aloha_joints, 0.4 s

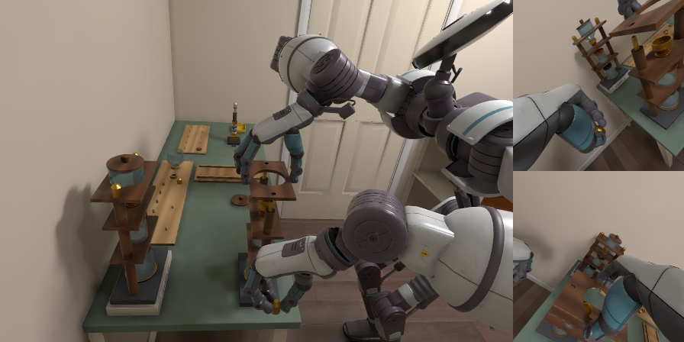R joints 136 5 -85 100 68 -97 93, 647 241 332, 0 -1 -100, 100 0 0, 89, tips 21 2 154, 35 112 155, 9 112 155. L joints 106 89 -71 116 81 -57 15, 645 470 196, 0 1 -100, -97 25 0, 9, tips 21 -41 153, 34 -69 155, 9 -71 154. Torso joints 383. Base. Camera 745 845 679, -10 -87 -49, -99 7 8
[1.844, 1.546, -1.245, 2.026, 1.419, -0.998, 0.269, 0.07, 0.021, -0.041, 0.153, 0.034, -0.069, 0.155, 0.009, -0.071, 0.154, 2.368, 0.091, -1.484, 1.753, 1.194, -1.691, 1.619, 0.75, 0.021, 0.002, 0.154, 0.035, 0.112, 0.155, 0.009, 0.112, 0.155, 0.383, 0.000, 0.000, 0.000]

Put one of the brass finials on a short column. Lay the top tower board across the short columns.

[1.844, 1.546, -1.245, 2.025, 1.419, -0.998, 0.269, 0.00, 0.021, -0.050, 0.151, 0.033, -0.065, 0.154, 0.008, -0.067, 0.152, 2.353, 0.088, -1.495, 1.755, 1.178, -1.687, 1.630, 0.63, 0.023, 0.013, 0.155, 0.034, 0.106, 0.155, 0.009, 0.106, 0.154, 0.383, 0.000, 0.000, 0.000]
